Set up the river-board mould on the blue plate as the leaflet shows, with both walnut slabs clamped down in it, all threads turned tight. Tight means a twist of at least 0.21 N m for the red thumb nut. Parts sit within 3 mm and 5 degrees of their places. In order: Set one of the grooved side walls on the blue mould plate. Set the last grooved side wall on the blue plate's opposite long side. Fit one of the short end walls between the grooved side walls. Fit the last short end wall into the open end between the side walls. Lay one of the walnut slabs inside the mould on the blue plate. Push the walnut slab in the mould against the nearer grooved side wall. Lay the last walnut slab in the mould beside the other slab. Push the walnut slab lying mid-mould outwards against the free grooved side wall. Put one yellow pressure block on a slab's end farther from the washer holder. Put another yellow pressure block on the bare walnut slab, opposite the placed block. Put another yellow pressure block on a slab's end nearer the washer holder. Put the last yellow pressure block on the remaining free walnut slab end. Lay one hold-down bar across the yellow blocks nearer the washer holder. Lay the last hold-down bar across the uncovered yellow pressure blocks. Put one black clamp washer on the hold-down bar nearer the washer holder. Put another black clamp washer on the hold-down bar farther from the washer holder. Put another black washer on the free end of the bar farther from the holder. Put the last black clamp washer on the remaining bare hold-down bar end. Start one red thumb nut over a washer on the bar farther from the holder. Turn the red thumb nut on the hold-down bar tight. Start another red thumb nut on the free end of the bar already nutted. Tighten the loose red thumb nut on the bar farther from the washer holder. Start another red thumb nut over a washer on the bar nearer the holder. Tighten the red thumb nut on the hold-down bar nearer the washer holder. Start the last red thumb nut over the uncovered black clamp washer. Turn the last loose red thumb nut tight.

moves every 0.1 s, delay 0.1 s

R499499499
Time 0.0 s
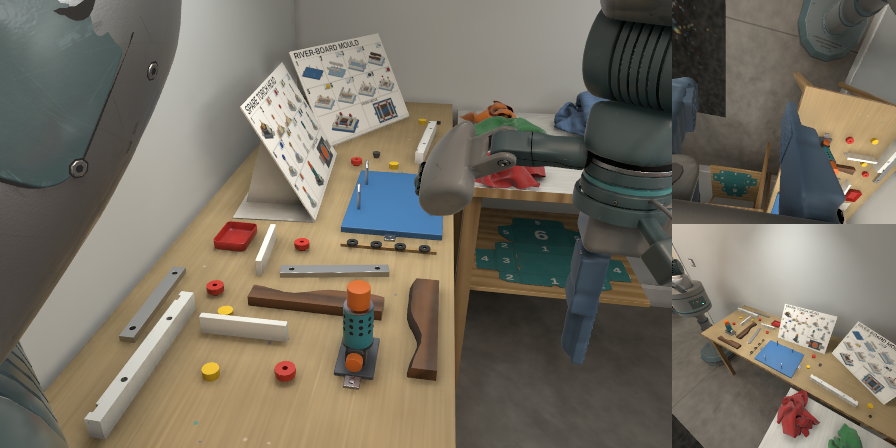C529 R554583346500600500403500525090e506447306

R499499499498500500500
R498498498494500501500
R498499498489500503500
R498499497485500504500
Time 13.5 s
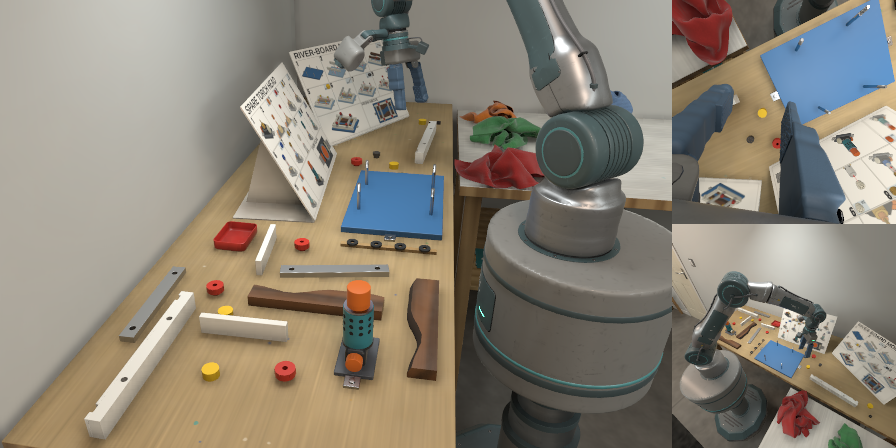C529 R542604592511598483419499442059e575504526

R518524544506522502500
R518524545506523502494
R518523545506523501500
R518524545506522501495
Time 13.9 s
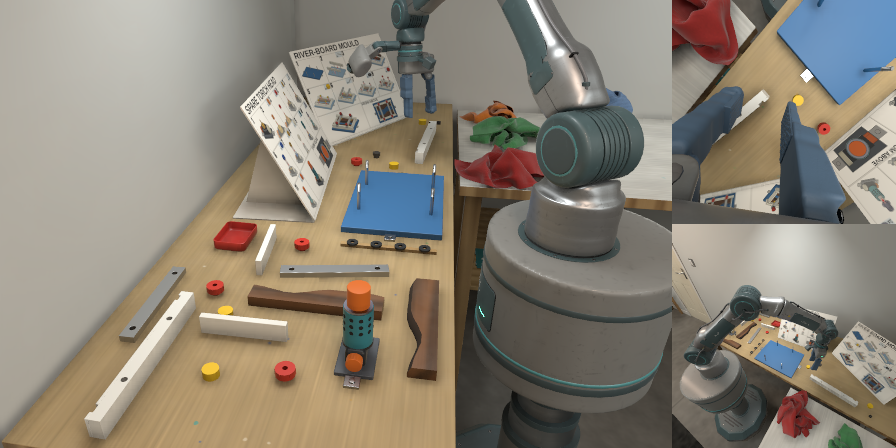C529 R550614613503599487404500473048e579514539

R518524545507522500500
R519523545507522500495
R518522544506521500500
R517521540506519499500
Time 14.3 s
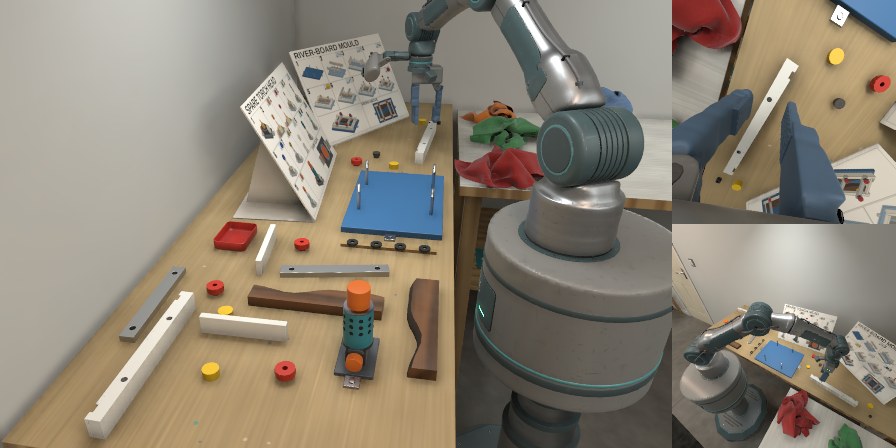C529 R558625633500600494400500507038e583528551

R512518527505513499500
R506513514503507499500
R502506505502503500500
R500502501
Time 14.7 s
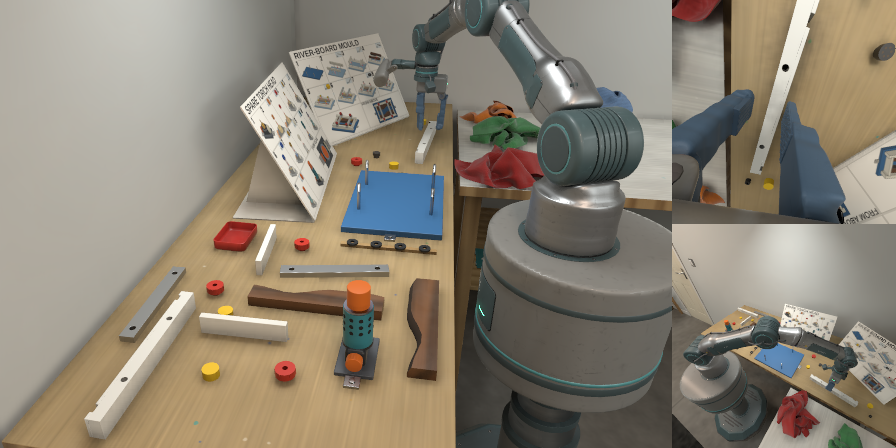C529 R563634646500600499404500528038e585540558

R500499500501500500500
hold
hold
R501498498
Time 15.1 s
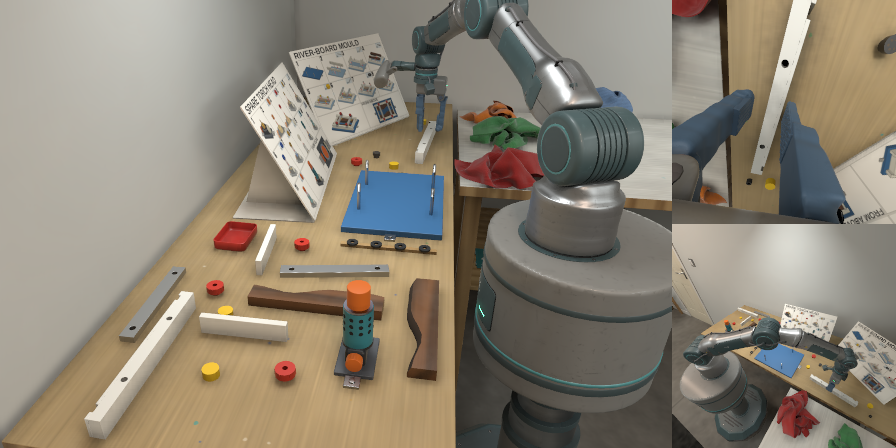C529 R563635646500600500404500529038e584541558

hold
hold
hold
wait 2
R500506502
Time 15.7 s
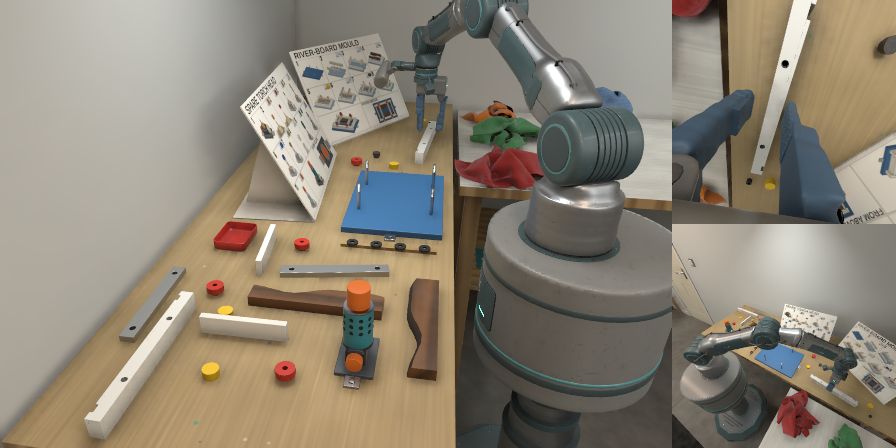C529 R563635646500600500404500529038e584540558

R499513504
R499517503
R500515500
R501514498
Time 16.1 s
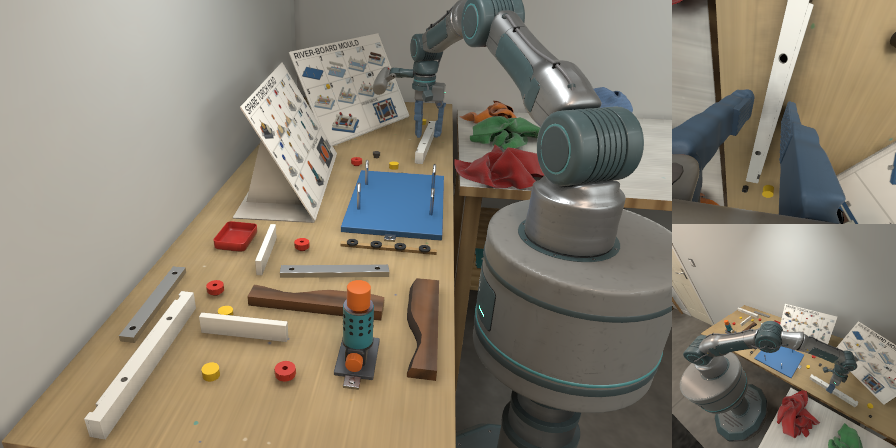C529 R562641648500600500404500529038e584545560

R502514498
R503509498
R503504498
R503500498
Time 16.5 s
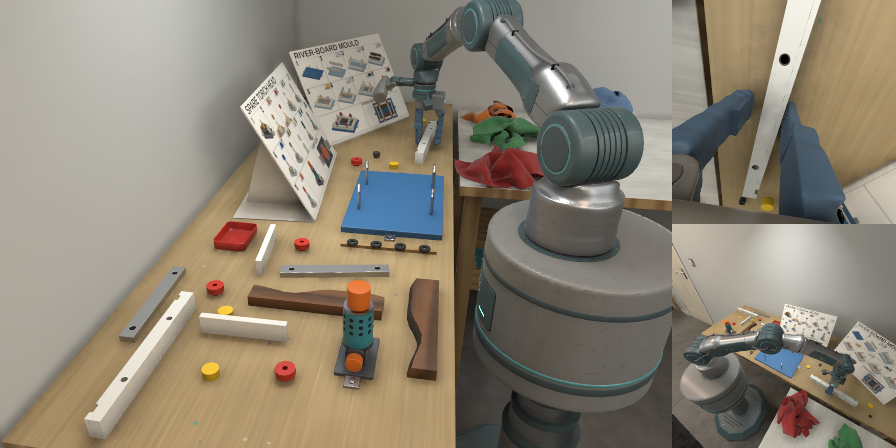C529 R563646648500600500404500529038e584548561

hold
hold
R500498499500500500462
hold
hold
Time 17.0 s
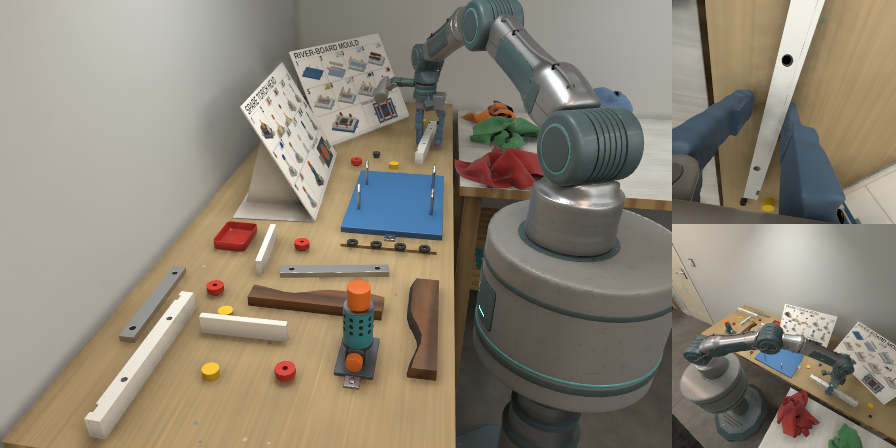C529 R563646648500600500404500529038e584548561

hold
hold
hold
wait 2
R501486496
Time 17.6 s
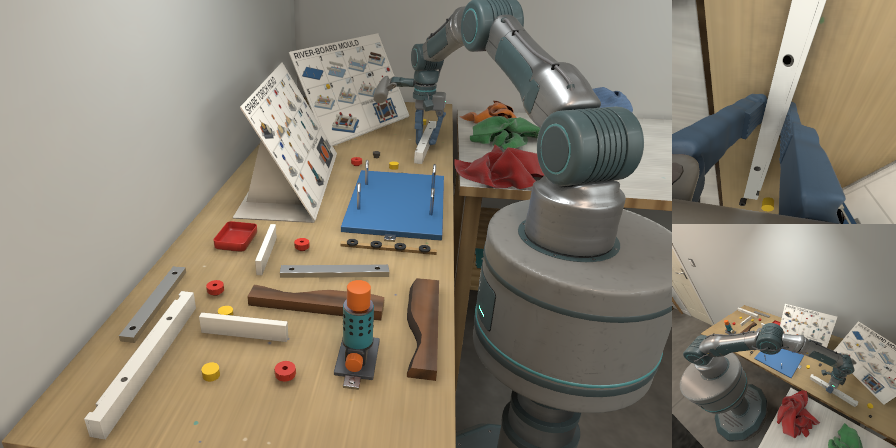C529 R563646648500600500404500529022e584548561

R500474492
R499471481501499500500
R498476467
R496478456499499500500
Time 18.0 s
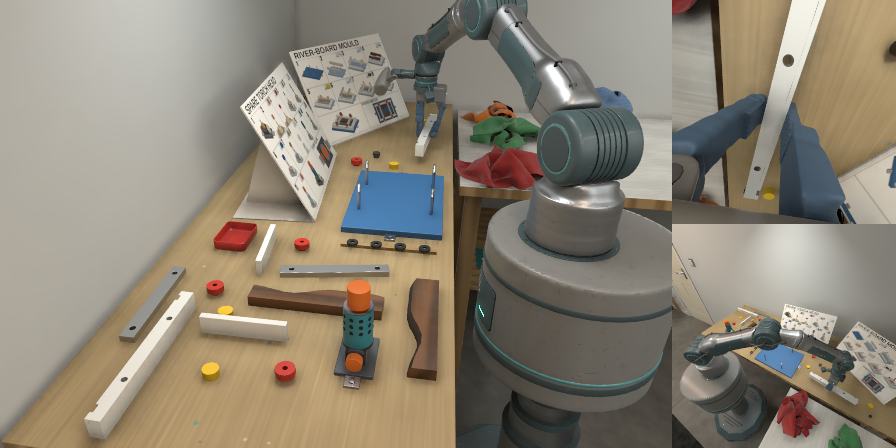C529 R563639644500600500404500528022e584539557

R495479449499498500500
R494480446
R495481445499499500500
R495483444499498500500
